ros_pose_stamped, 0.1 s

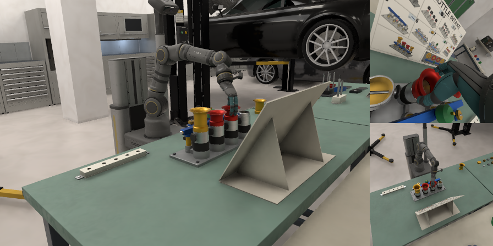R 539 -15 144, 1 0 -100, 77 -64 1, 52, tips 13 4 104, 18 72 105, 3 66 105. Base. Camera 1188 -921 419, -68 68 -28, 71 70 -4
pose: {position: {x: 0.5395, y: -0.0151, z: 0.1442}, orientation: {x: 0.905, y: 0.425, z: 0.002, w: 0.004}}
gripper: {position: 0.0518}
thumb: {thumb_x: 0.0131, thumb_y: 0.0043, thumb_z: 0.1044}
index: {index_x: 0.0179, index_y: 0.0718, index_z: 0.1045}
middle: {middle_x: 0.0035, middle_y: 0.0656, middle_z: 0.1050}
base: {forward: 0.0000, left: 0.0000, turn_left: 0.000}

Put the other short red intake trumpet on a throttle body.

pose: {position: {x: 0.5382, y: -0.0154, z: 0.1324}, orientation: {x: 0.906, y: 0.424, z: -0.001, w: 0.002}}
gripper: {position: 0.0368}
thumb: {thumb_x: 0.0148, thumb_y: 0.0381, thumb_z: 0.1003}
index: {index_x: 0.0174, index_y: 0.0487, index_z: 0.1020}
middle: {middle_x: 0.0036, middle_y: 0.0504, middle_z: 0.1010}
base: {forward: 0.0001, left: 0.0000, turn_left: 0.000}
